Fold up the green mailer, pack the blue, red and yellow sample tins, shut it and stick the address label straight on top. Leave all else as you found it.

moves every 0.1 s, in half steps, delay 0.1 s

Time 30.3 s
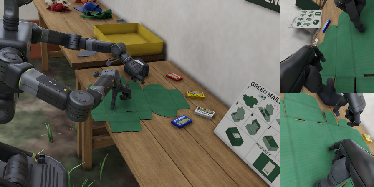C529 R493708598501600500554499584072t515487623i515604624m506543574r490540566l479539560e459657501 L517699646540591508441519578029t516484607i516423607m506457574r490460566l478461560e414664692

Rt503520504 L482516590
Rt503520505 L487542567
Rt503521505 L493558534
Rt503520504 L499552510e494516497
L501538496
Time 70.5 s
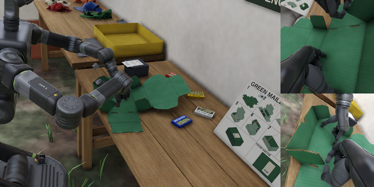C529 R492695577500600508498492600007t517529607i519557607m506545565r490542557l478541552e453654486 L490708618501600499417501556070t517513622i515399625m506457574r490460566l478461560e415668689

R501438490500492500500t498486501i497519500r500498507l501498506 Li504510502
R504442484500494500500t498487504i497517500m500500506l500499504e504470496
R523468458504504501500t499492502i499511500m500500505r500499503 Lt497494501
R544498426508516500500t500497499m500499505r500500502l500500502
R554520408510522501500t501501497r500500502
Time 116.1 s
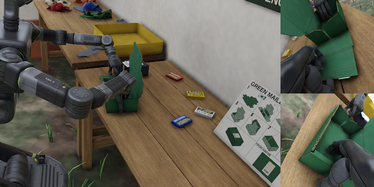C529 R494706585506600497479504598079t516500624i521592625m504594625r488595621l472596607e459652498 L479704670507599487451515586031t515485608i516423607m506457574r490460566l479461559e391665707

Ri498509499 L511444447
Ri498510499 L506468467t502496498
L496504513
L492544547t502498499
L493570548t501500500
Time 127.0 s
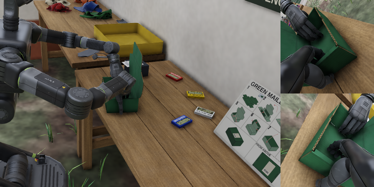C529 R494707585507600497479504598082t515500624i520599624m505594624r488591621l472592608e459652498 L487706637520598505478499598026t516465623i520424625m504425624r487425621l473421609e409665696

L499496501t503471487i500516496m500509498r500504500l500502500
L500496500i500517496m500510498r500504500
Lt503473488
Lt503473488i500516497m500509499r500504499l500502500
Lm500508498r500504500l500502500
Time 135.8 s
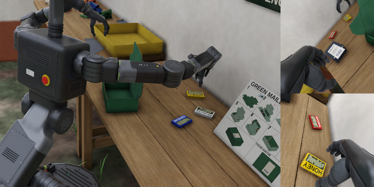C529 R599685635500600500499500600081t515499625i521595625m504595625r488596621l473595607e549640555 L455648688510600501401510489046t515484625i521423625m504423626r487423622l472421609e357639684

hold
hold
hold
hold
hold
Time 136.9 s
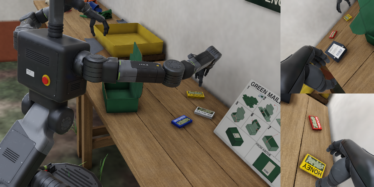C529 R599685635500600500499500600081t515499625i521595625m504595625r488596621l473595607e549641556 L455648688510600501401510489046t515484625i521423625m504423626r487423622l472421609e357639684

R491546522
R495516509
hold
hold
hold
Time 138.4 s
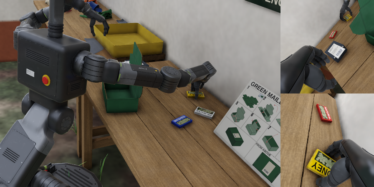C529 R597707638500600500497500600073t515503625i521590625m504591625r488592621l473592608e546651560 L455648688510600501401510489046t515484625i521423625m504423626r487423622l472421609e357639684

hold
hold
Rt500501500i500497500m500497500r500497500l499499500
Rt500503500i500495500m500495500r500495500l499496500
Ri500495500m500495500r500495500l499497500
Ri500495500m500495500r500495500l499500499
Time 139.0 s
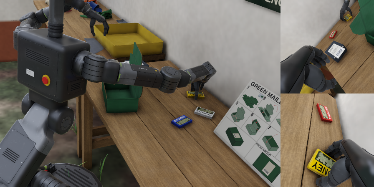C529 R597707638500600500497500600068t515504625i521587625m504587625r488588621l473583611e546651560 L455648688510600501401510489046t515484625i521423625m504423626r487423622l472421609e357639684

Rt500503500i500495500m500495500r500495500l499503498
Ri500495500m500495500r500495500l499504498
R499498499t500503500i500495500m500495500r500495500l499508498
Rt500503500i500495500m500495500r500495500
Rt500503500i500495500m500495500r500495500
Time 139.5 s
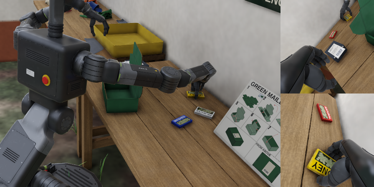C529 R598707638501600500497500600058t515507625i521580625m504580625r488581621l473586610e546651560 L455648688510600501401510489046t515484625i521423625m504423626r487423622l472421609e357639684

Rt500503500i500495500m500495500r500495500
Ri500499500m500499500r500495500
Rt500510499i500497499m500499499
Rt501518499i500494499m500498499r500499500
Rt501519498i500493499m500497499r500498500
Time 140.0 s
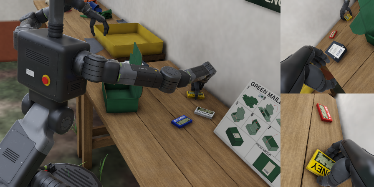C529 R597708638500600500497500600054t515508625i521578625m504578625r488576622l472590609e546651560 L455648688510600501401510489046t515484625i521423625m504423626r487423622l472421609e357639684

Rt500519498i500490499m500494499
hold
Ri500489499
hold
Rt499518498
hold
R499492499 L494498503
R499484499 L488498507
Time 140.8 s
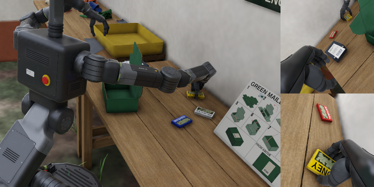C529 R597707638500600500497500600053t515509624i521577625m504577625r487577622l472590609e546651560 L454648688510600501401510489046t515484625i521423625m504423626r487423622l472421609e357639684

R497468500 L486498509
R496448499 L489498506
R481424496e512464473
R457404490501498501500e515456443
R434392485501494501500
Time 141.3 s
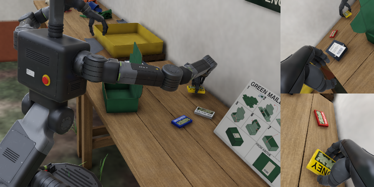C529 R592691637500600500496500600053t515509624i521577625m504577625r487577622l472590609e549644554 L453648690510600501401510489046t515484625i521423625m504423626r487423622l472421609e355639684

R426390483501494501500
R426388485503494500500
R426388485
R426390485501494501500
R426388485501494501500e498464476
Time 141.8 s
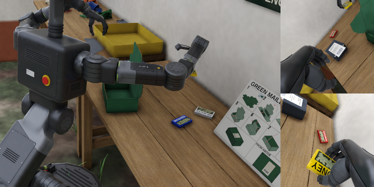C529 R576666634501600502491498600053t515509624i521577625m504577625r487577622l472590609e550636540 L453648689510600501401510489046t515484625i521423625m504423626r487423622l472421609e356639684

R426390485501494501500e498462484
R427388484501494501500e497462489
R426392483501494501500e497466494
R424392484
R419406484501496501500
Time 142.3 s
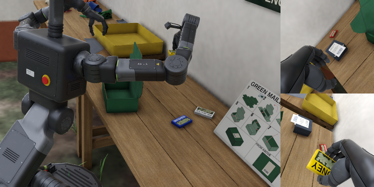C529 R556637630500600504487496599053t515509624i521577625m504577625r487577622l472590609e549626537 L453648689509600501401510489046t515484625i521423625m504423626r487423622l472421609e355639684

R409420483501494501500
R402440479501494501500
R390458477501494501500
R383476473501494501500
R375490473503494503500e495486482
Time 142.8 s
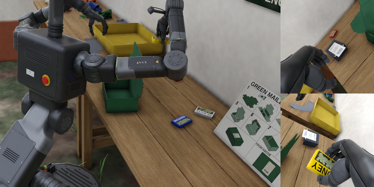C529 R533626625499600505482495598053t515509624i521577625m504577625r487577622l472590609e548622536 L453648690510600501401510489046t515484625i521423625m504423626r487423622l472421609e355639684

R372496473503494503500e497486486
R370498472501494501500
R370498472501494501500
R372498473501494501500t498518498r501496499 L499498499
R373500474501494501500
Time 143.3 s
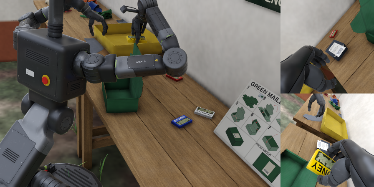C529 R501626618499600507478493597053t515509624i521577625m504577625r488577622l472590609e548618536 L453648690510600501401510489046t515484625i521423625m504423626r487423622l472421609e356639684

R377504473501496501500
R396522476501496501500
R423550483501494501500e499490513
R456582489503494503500e504520498
R481606494503494503500e514548485
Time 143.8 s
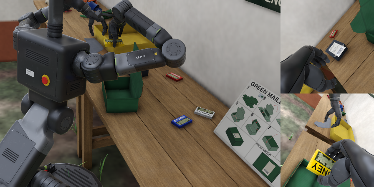C529 R478636614498600508473491596053t514509624i521577625m504577625r488577622l472590609e547614542 L452648690510600501401510489046t515484625i521423625m504423626r487423622l472421609e356639684

R496594496e511548488
R500552497t501519498r500497499e505526491
hold
hold
hold
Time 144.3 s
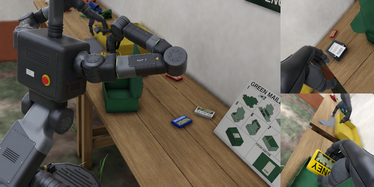C529 R477648613497600509472491596053t515509624i521577625m504577625r488577621l472590609e548620541 L453648689510600501401510489046t515484625i521423625m504423626r487423622l472421609e356639684

hold
hold
R500498497
R501498496 L500498497
hold
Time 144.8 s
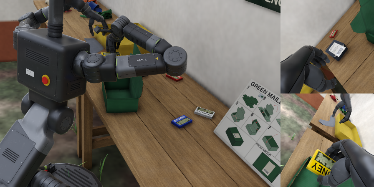C529 R478648613497600509472491596053t515509624i521577625m504577625r488577621l472590609e548620540 L453648689510600501401510489046t515484625i521423625m504423626r487423622l472421609e356639684

hold
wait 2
R499498499 B500501494
L499498499 B500502484
R499498499 B501504470
B501506459
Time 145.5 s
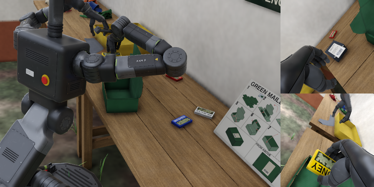C529 R479648612497600509475491596053t515509624i521577625m504577625r488577621l472590609e547620535 L456649689510600501401510492046t515484625i521423625m504423626r487423622l472421609e360639687

B502507448
B502508439
B502509430
B502511424
B503511421
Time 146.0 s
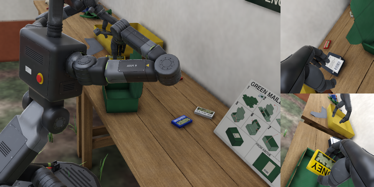C529 R485648601499600509495491599053t515509624i521577625m504577625r488577621l472590609e534620510 L478649681509600499401510513046t515484625i521423625m504423626r487423622l472421609e386639699

B503511418
B503511417
B502511418
Rt502519498r500498500 B502510422
B502509428
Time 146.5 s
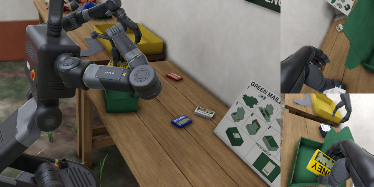C529 R489648582502600509527491596053t515509624i521577625m504577625r488577621l472590609e510620482 L508649660508600496410510543046t515484625i521423625m504423626r487423622l472421609e422639706

B502509435
B502508443
B502507453
B501505464
B500503476
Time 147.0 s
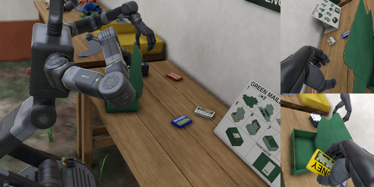C529 R489648571504600509545491589053t516509624i521577625m504577625r488577621l472590609e490620469 L522649643508600494420510559046t515484625i521423625m504423626r487423622l472421609e447639705

B500501489
Rt500518498i499490498
hold
hold
hold
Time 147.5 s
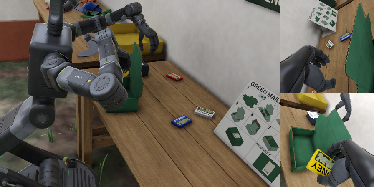C529 R488648569504600509546491588053t516509624i520577625m504577625r488577621l472590609e488620467 L523649641508600494421510561046t515484625i521423625m504423626r487423622l472421609e450639705

hold
R502500548497480500500
R506506596494462500500
R508532612493452502500t499519498
R507560589493452499500
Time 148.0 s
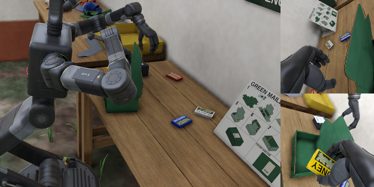C529 R489651584502600506527494596053t516509624i520577625m504577625r488577621l472590609e500620482 L523649641508600494421510561046t515484625i521423625m504423626r487423622l472421609e449639705

R503590564494450500500e543552562
R502608548494450500500e534564551
R503620541494452500500e527572550
R503616538494454500500e523572549
R501574525497470500500
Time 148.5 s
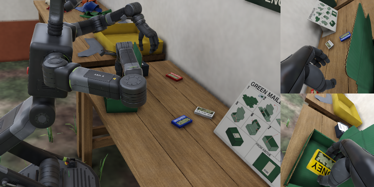C529 R491677597500600500485500599053t515509624i520577625m504577625r488577621l472590609e509636497 L523648641508600494421510561046t515484625i521423625m504423626r487423622l472421609e449639705

R497528509
hold
R497496497501500499500
R500498497
hold
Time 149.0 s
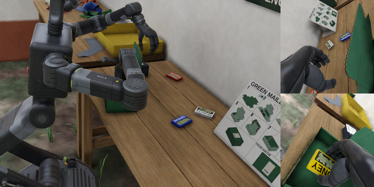C529 R491681598500600500479500598053t515509624i520577625m504577625r488577621l472590609e510638499 L523648641508600494421510561046t515484625i521423625m504423626r487423622l472421609e449639705

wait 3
R497496497
hold
R499496499
hold
hold
R499528499
R499558499
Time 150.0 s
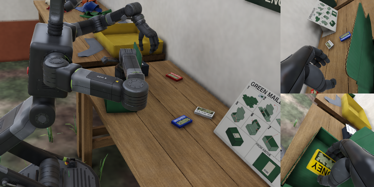C529 R491681598500600500479500598053t515509624i520577625m504577625r488577621l472590609e509639498 L523649641508600494421510561046t515484625i521423625m504423626r487423622l472421609e450639705

R498578496
R500574497
R499574499
R499570499e494534500
R497550497
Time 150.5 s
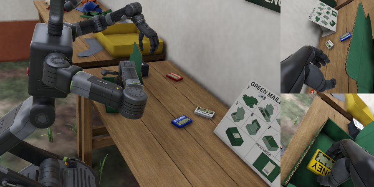C529 R491700598500600500479500598053t515509624i520577625m504577625r488577621l472590609e508650498 L523649641508600494421510561046t515484625i521423625m504423626r487423622l472421609e450639705

R497526497t499518498i500490499
R499510499
hold
R500500500
hold
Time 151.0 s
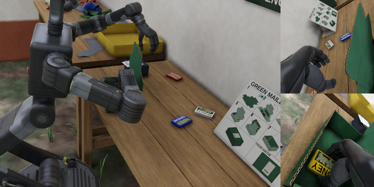C529 R491706598500600500479500598053t514509624i520577625m504577625r488577621l472590609e508652498 L523649641508600494421510561046t515484625i521423625m504423626r487423622l472421609e449639705

R499498499
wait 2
Rt500509500i500495500m500497500r500499500
Rt500501500i500499500m500499500r500499500
Rt500499500i500501500m500501500r500501500l500501500
Rt500499500i500502500m500502500r500502500l500502499
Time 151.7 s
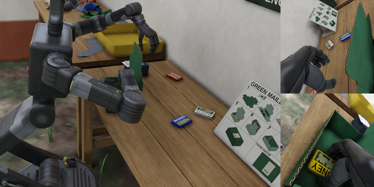C529 R491706598500600500479500598056t515507624i521578626m504578626r488577622l472590609e508652498 L523649641508600494421510561046t515484625i521423625m504423626r487423622l472421609e449639705

Rt500499500i500503500m500503500r500503500l500503499
Rt500498500i500503500m500503500r500503500l500504499
Rt500495500i500509500m500509500r500510500l499507497
Rt500497500l500504498
Rt501500500l500503499
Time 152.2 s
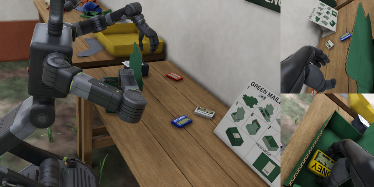C529 R491706598500600500479500598068t514503624i521587626m504586626r488587622l473593608e508652498 L523649641508600494421510561046t515484625i521423625m504423626r487423622l472421609e449639705

Rl500501500
Rl499500500
Rt500501500l500498501
Rl500497501
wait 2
R497488500t500499500i500501500m500501500r500501500l500501500 L536498534501478501500t500505500i500495500m500495500r500494500l500495500
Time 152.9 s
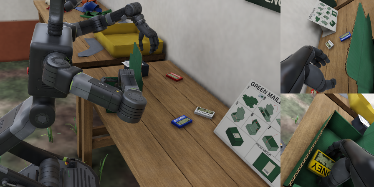C529 R491706598500600500479500598068t515505624i521588626m504588626r488589621l473591609e508652498 L523649641508600494421510561046t515484625i521423625m504423626r487423622l472421609e449639705

R497470500 L573498571500454503500t500511500i500489500m500489500r500489500l500489499
R499438499 L595498592499442504500t499516500i500484500m500484500r500484500l500486498
R499412499 L595500592499440504500t500514500i500487500m500486500r500487500l500488497
R499394499 L591508588502440504500
R499400499 L585520582503440503500
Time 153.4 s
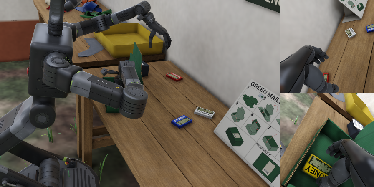C529 R491690598500600500479500598070t515504624i521589626m504589626r488590621l473592608e509644498 L545649662506600496402506520080t515501625i521406626m504405626r487405622l472405607e456637701

R499434499e503460503 L577542575503440503500t500501500e532496475
L572562570500440503500
R499496499 L564582560500440503500
L557600553502440504500
L553610549503440503500
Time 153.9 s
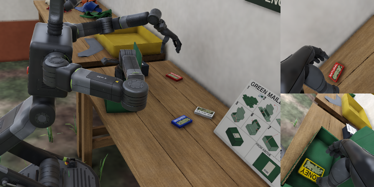C529 R491682598500600500479500598070t515504624i521589626m504589626r488590621l473592608e509639498 L562666679502600498405502469082t515502625i521405626m504404626r487404622l473406607e464639694

L551610548503442503500
L550608547503442503500
L547602544500446503500
L532570530501462501500
L512530514
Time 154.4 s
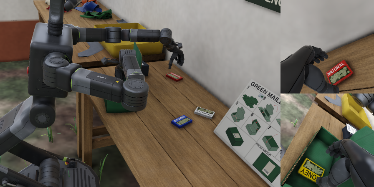C529 R491682598500600500479500598070t515504624i521589626m504589626r488590621l473592608e509638498 L574692690499600499428499431082t515502625i521405626m504404626r487404622l473406607e476647678

R496498499500502500500
hold
hold
hold
hold
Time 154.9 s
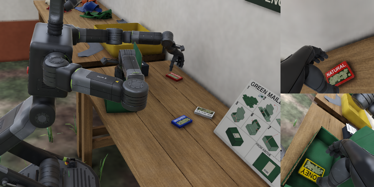C529 R491682598500600500480500598070t515504624i521589626m504589626r488590621l473592608e509638498 L574692691500600500429500430082t515502625i521405626m504404626r487404622l473406607e476647678

hold
L497496497
L497496497
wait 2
L499522499i500499500r500502500l500499500
L497544497t500496500i500502500m500501499e501516496
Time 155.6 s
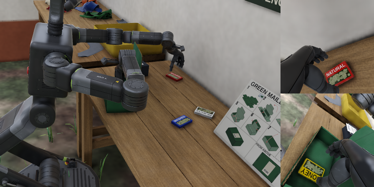C529 R491682598500600500480500598070t515504624i521589626m504589626r488590621l473592608e509638498 L574693690500600500429500430082t515502625i521405626m504404626r487405622l473406607e476647677

L497560497t500499500i500501500m500502500r500501500
L497556500499500499500t500497500m500501500r500502500l500501501
L499544499t500492500i500504500m500503500
L499530499t499500500i501500500m500501500
L499514499t500494500i500504500m500503500
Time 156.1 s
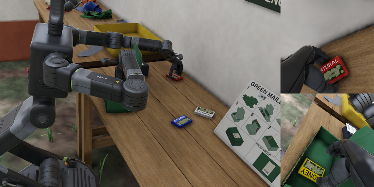C529 R491682598500600500480500598070t515504624i521589626m504589626r488590621l473592608e509639498 L574706690500600500428500430073t515495625i521408626m504407625r487407622l473408608e476653676

Lt500503500i500501500m500501500
R499498499 Li500501500
hold
L497498497
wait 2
Lt500497500i500504500m500505500r500504500l500505501
hold
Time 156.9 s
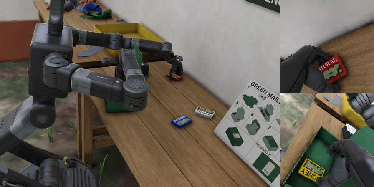C529 R491682598500600500480500598070t515504624i521589626m504589626r488590621l473592608e509639498 L574707690500600500428500430073t515497625i521410626m504409625r487408622l473410609e476653676

Li500504500m500505500r500504500l499505500
Lt500497500i500504500m500505500r500504500l499500499
Li500504500m500505500r500504500
Lt500497500i500504500m500505500r500505500l500503499
Lt500497500i500504500m500505500r500505500l500505500
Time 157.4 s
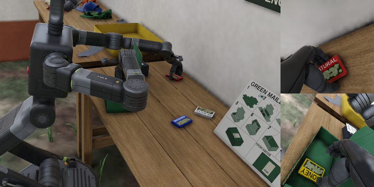C529 R491682598500600500480500598070t515504624i521589626m504589626r488590621l473592608e509639498 L574707690500600500428500430061t515493625i521417626m504417625r487415622l473415609e476653676

Lt500497500i500505500m500505500r500505500l500505500
Lt500497500i500505500m500505500r500505500l500506500
Lt500501500i500505500m500501500r500505500
Lt500500499i500501500r500506500
Lt500492499i500503499m500502499
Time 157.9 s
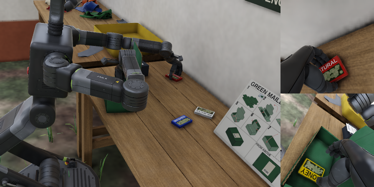C529 R491682598500600500480500598070t515504624i521589626m504589626r488590621l473592608e509639498 L574707690500600500428500430057t515493625i521422626m504421626r487423622l473424609e476653676

Lt501484499i500505499m500504499r500502499
Lt500482499i500508499m500505499r500503499
Li500509499
Lt500482498i500512498m500507499l500503500
hold
Li500511499
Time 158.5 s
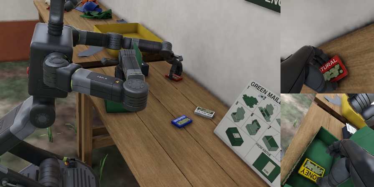C529 R491682598500600500480500598070t515504624i521589626m504589626r488590621l473592608e509639498 L574707690500600500428500430053t516491624i521423625m504423625r487424622l473427609e476653676

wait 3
L497496500
hold
L497496500
L497496500
Lt499481498
hold
hold
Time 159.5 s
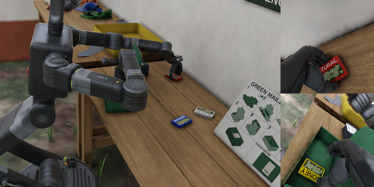C529 R491682598500600500480500598070t515504624i521589626m504589626r488590621l473592608e509639498 L574707690500600500428500430053t516491624i521423626m504423625r487424622l473427609e476653676

L499490499
L499478499
L499456499
L497444500
L496456499
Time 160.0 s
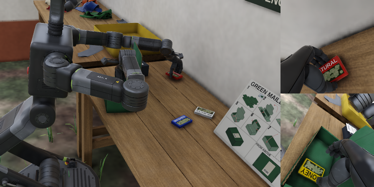C529 R491682598500600500480500598070t515504624i521589626m504589626r488590621l473592608e509639498 L574700691500600500429500430053t515491624i521423626m504423625r487424622l473427609e476650677

L497480497
hold
hold
hold
R496476455500508500500
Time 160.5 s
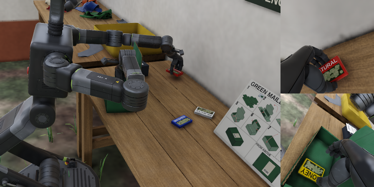C529 R491682598500600500480500598070t515504624i521589626m504589626r488590621l473592608e509639498 L574698690500600500428500430053t515491624i521423626m504423625r487424622l473427609e476650678

R494456410500518500500
R493444384501524501500
R492446383501524501500
R493444384500526500500e411472381
R494444387497526500500
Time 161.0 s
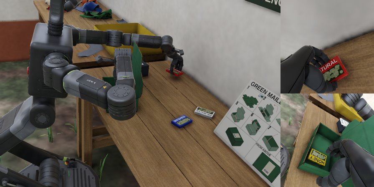C529 R490670573500600501499499600070t515504624i521589626m504589626r488590621l473592608e494633471 L574698690500600500428500430053t515491624i521423626m504423625r487424622l473427609e476650678

R494444387499524501500
R498442394500520500500t500497500i500503500m500503500r500503500l500502499
R533432435500504497500t500494500i500506500m500506500r500506500l500505498
R575422485500486494500
R604422518501474493500
